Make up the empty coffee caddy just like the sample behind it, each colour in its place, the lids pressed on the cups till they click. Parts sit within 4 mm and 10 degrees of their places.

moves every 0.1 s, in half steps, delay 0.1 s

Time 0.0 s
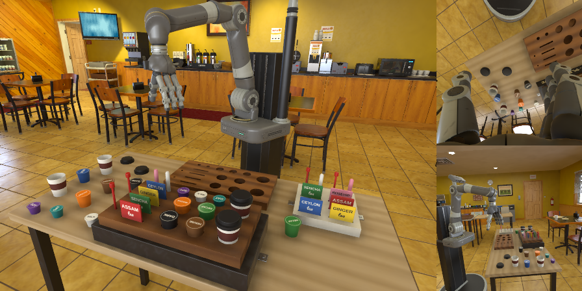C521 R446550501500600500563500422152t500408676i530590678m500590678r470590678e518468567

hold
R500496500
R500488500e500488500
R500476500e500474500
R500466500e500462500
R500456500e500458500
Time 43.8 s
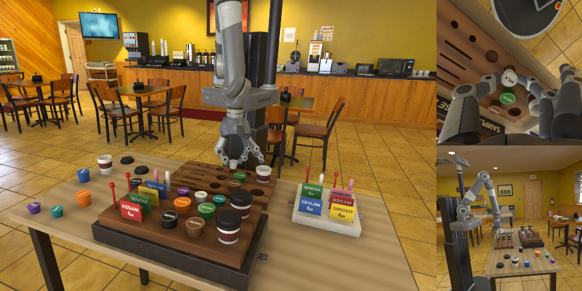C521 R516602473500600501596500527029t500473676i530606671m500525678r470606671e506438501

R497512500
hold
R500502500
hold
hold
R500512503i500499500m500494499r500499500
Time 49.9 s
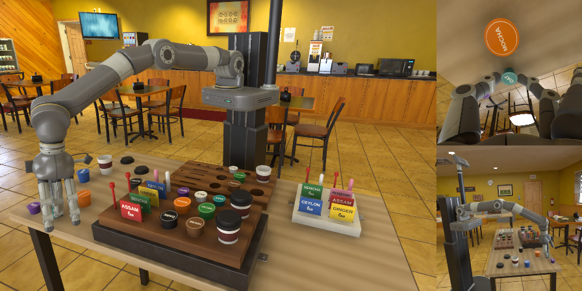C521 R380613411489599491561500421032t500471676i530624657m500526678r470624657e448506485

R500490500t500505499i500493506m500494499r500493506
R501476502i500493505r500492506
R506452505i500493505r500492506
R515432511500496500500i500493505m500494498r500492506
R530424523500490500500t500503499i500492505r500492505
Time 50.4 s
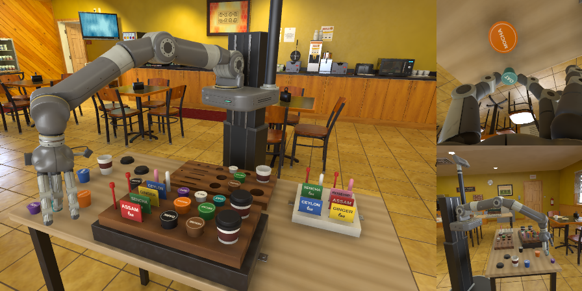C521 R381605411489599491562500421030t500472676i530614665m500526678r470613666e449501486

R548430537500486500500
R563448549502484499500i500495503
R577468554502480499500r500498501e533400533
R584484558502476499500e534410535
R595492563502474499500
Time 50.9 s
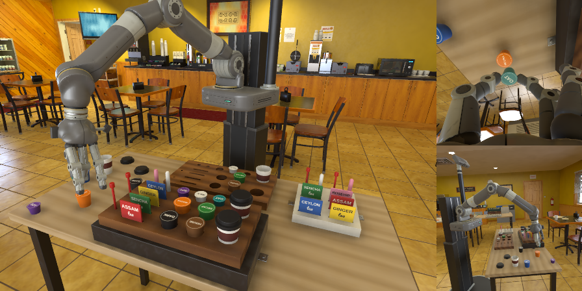C521 R397591423490599489573500432030t500472676i530606671m500525678r470606670e455471494

R603498567502472499500
R609502565502470499500
R611502561502470499500
R612502559502472496500
R612500556502472496500
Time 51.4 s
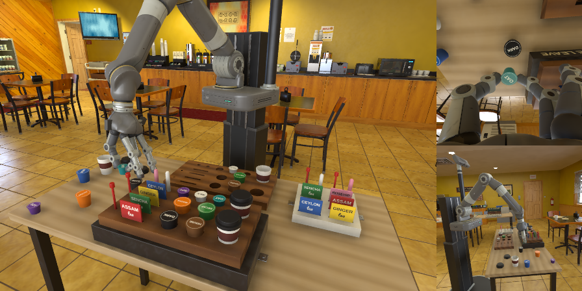C521 R426590440493599486589500455030t500472676i530606671m500525678r470606671e465450505

R612500551502470499500
R615500546502470499500
R617500545502472499500
R616502544502472499500
R618502540502470499500
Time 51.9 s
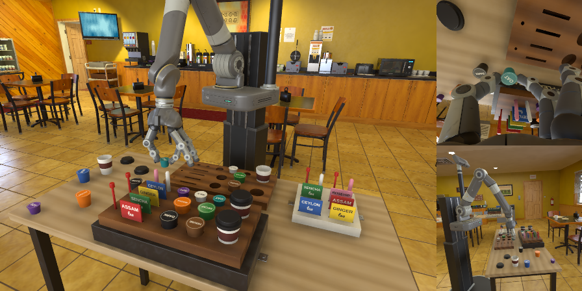C521 R458590454497599485598500481030t500472676i530606671m500525678r470606671e476439513

R620500536502470499500
R619500531500472497500
R620500529500470497500
R623500526502470499500
R624502523502470499500
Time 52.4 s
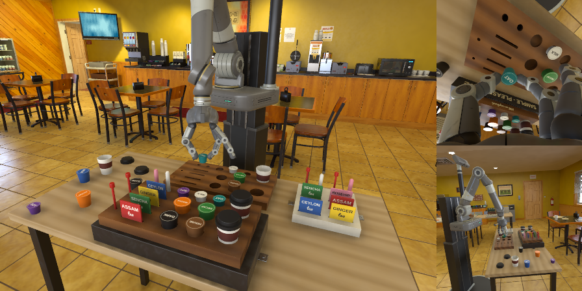C521 R491590463501599486600500509030t500472676i530606671m500525678r470606671e490433515

R623506519500472500500
R617516518500474500500
R606530512500476497500
R586540508500480497500
R557540504499486498500
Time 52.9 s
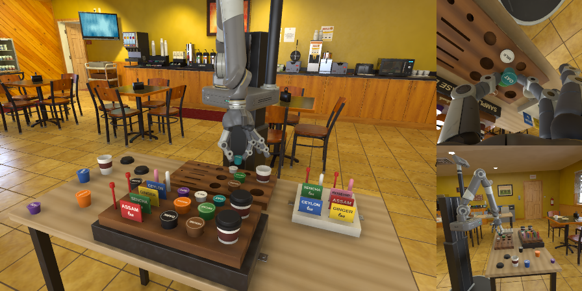C521 R522595467505599487594500533030t500472676i530606671m500525678r470606671e508433509

R537536504500492500500
R517530503500496500500
R504522499
R500514500
R500508500
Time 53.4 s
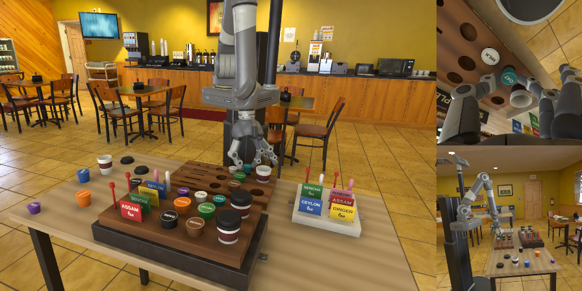C521 R529604468505599487592500539030t500472676i530606671m500525678r470606671e519439500

hold
hold
R498512501m500495499
R497524500t500502500m500498500
R499520498t500499500m500501500
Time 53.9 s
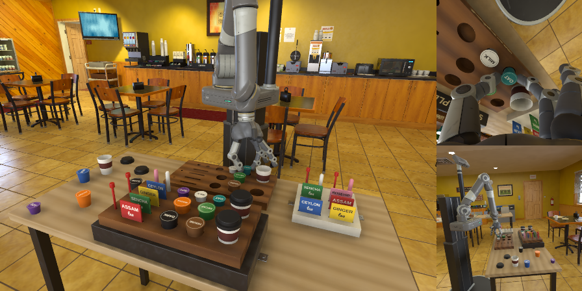C521 R529606468505599487592500539030t500472676i530606671m500525678r470606671e520440498

R500508500t500498500m500502500
Rt500496500m500503500
Rt500495500m500504500
Rt500495500m500504500
Rt500495500m500504500
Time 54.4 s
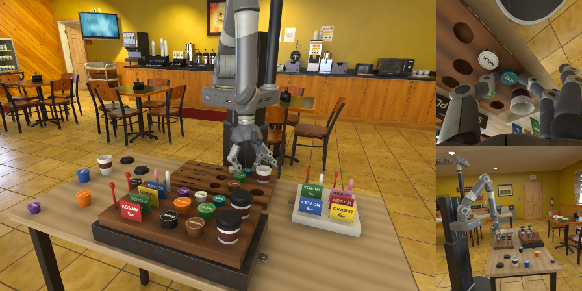C521 R529608468505599487592500539035t500470675i530606671m500528678r470605671e521442496

R500500500t500494500i500502499m500506500r500502499
R500490500t500492500i500510493m500508500r500510493
R500476500i500514490m500508500r500513491
R498452501t500498500i500514490m500503500r500513491
R497430500i500510493m500499500r500509493
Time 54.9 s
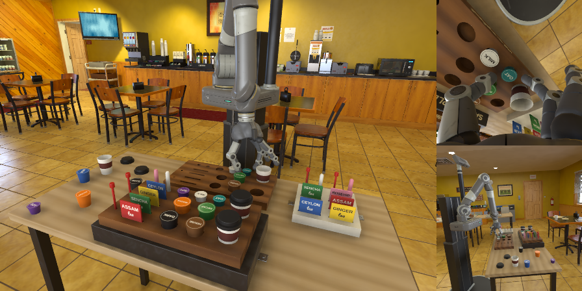C521 R529602468505599487592500539053t500461675i530619662m500537678r470618663e518438501

R484418494499504498500t500502500i500505496r500506495e445450582
R464416491499510498500i500502498r500504497e446454587
R441424482499516498500i500502498r500503498e451464580
R420436476499522498500e460476565
R401458469496526498500i500503497
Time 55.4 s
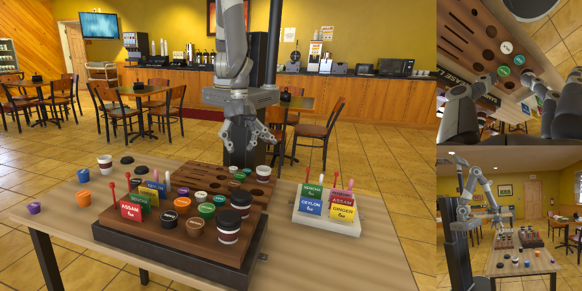C521 R519583465505599484595500530049t500463675i530622659m500535678r470625657e507428519

R387478464496530498500
R380492461494532499500
R379498463496534501500
R380500464496534501500i500504496
R382500463494532502500
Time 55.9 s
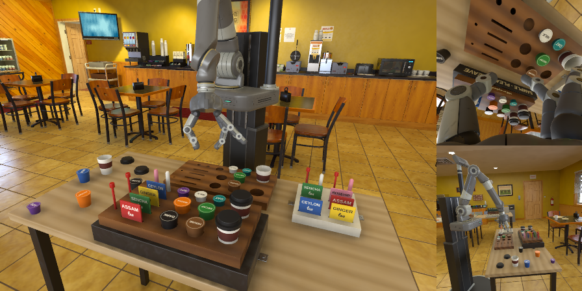C521 R488578455501598480600499501049t500463675i530622659m500535678r470625657e496428524

R382500463492532503500
R382500463494532502500
R382500463494532502500
R382500463493534505500
R382500463493534505500
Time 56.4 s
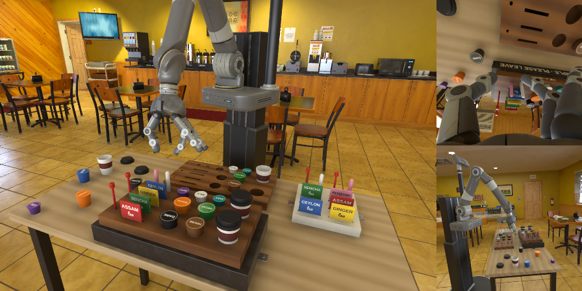C521 R455578444494597475596499471049t500463675i530622659m500535678r470625657e484433519

R383500462493532505500e474528467
R382500463495532503500e475530464
R383500462495532503500e474534462
R383504462493532505500
R383510462495532506500
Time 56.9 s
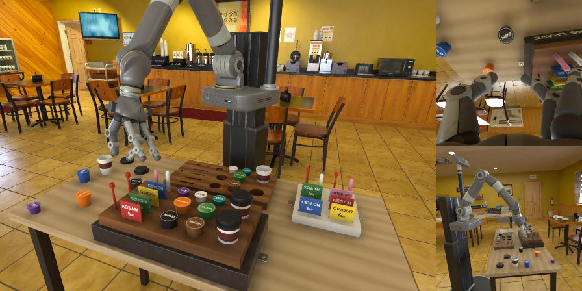C521 R422578434483595475582499443049t500463675i530622659m500535678r470625657e475441510

R383528462495532506500
R385550461495532506500
R385568461495532506500
R384576459495532506500
R387574460496532508500
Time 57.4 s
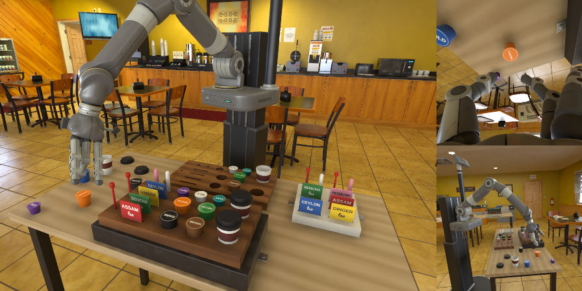C521 R389591424472593478560499420049t500463675i530622659m500535678r470625657e464460495

R392566463496530508500
R409554468496524505500
R426542474496520505500
R450528481496514505500
R474518487498508504500
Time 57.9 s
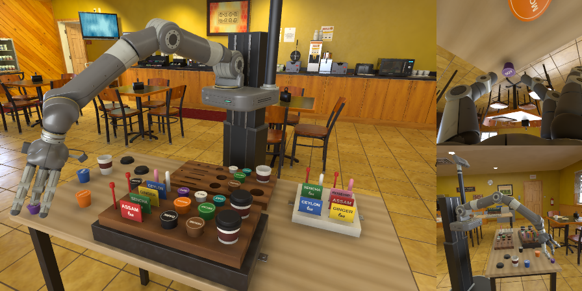C521 R363606416464592484539499408049t500463675i530622659m500535678r470625657e454492484

R487506492
hold
R500500500
hold
R502502499t500503500i500503498m500497500
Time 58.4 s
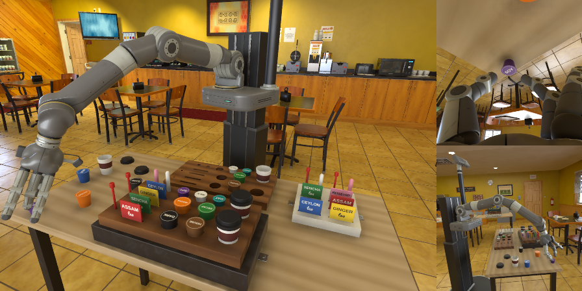C521 R361607415462591484537499407049t500463675i530622659m500535678r470625657e453498483

R503512500t500504500m500496500
R502526503t500504500m500496500
R501528502t500504500m500496500
R500522500501500502500t500504500m500496500
R500510500t500504500m500496500
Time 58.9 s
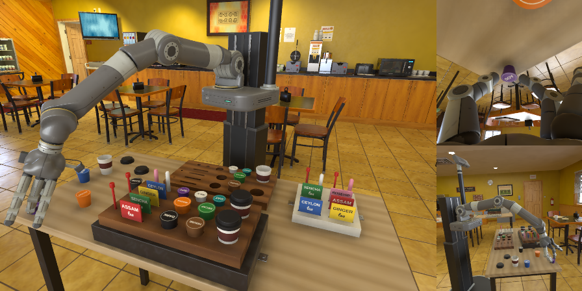C521 R361612415462591484537499407039t500467675i530624657m500530678r470625657e453501483

Rt500504500m500496500
R500500500t500504500m500496500
Rt500504500m500496500
Rt500501500m500499500
Rt500502499i500495504m500495498r500497502
Ri500493506r500494505
R500490500t500504499i500492506m500494498r500493506
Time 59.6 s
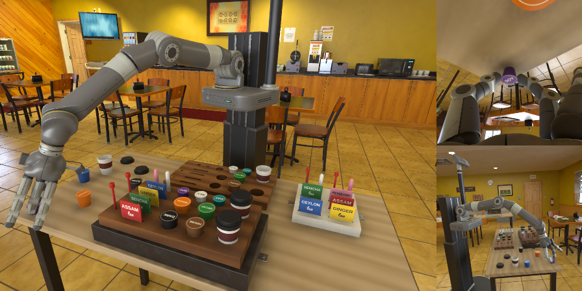C521 R361613415462591485537500407031t500471676i530624658m500526678r470624658e453502482

R500476500i500492506m500495499r500496503
R507454503500504500500i500492506
R515436507500510500500i500493505r500499500
R534432513500522500500i500493505e547436484
R555440523502534499500e570436475
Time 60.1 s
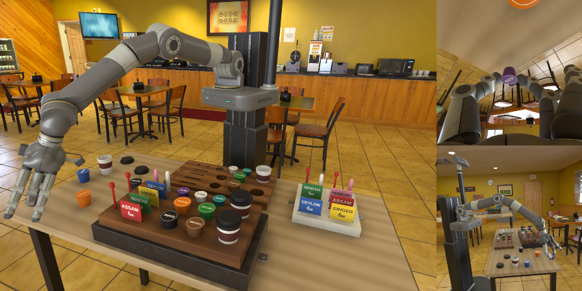C521 R363604416461591486534500406030t500472675i530611667m500526678r470611668e456494482

R582460530502550499500i500496503m500494499r500504497e592446465
R599480541502562499500e607464457
R610494545502570499500
R612500546502572499500
R612502546503572500500
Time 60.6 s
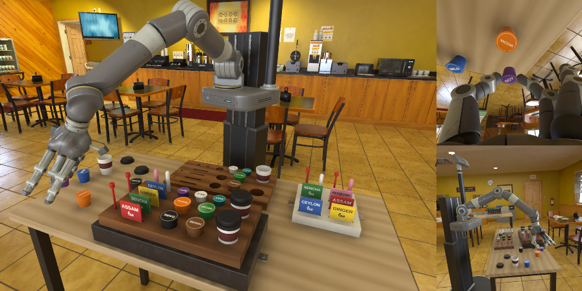C521 R385594425460591505486499401030t500472675i530606671m500526678r470609669e480480473

R612502549503574500500
R612502549502574499500
R612502549503572498500
R612502549503572498500
R612502549503572498500
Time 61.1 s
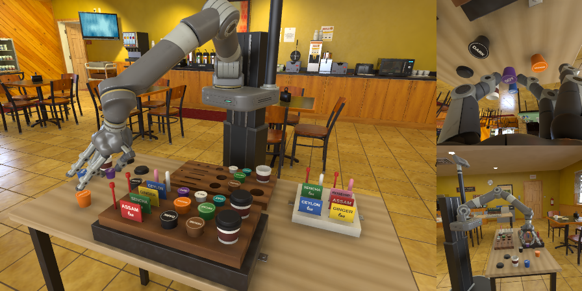C521 R416594439471591529427499432030t500472675i530606671m500525678r470609669e503479468

R609502548502572499500e552500498
R610502550502574499500
R612502549500574497500
R610500550500572497500
R609500551502572496500
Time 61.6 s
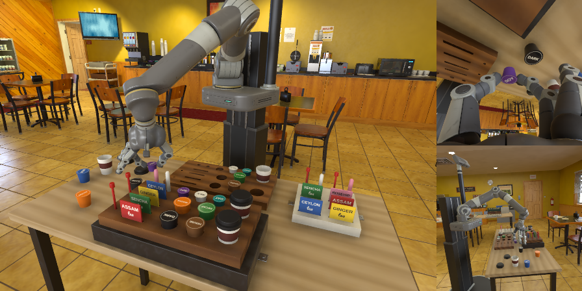C521 R449595453499592540400499500030t500472675i530606671m500525678r470609669e520474470

R612502551503572498500e547482516
R612502551502572499500e553480519
R610500553500572497500e550474523
R607500552500570497500
R606504550502568499500
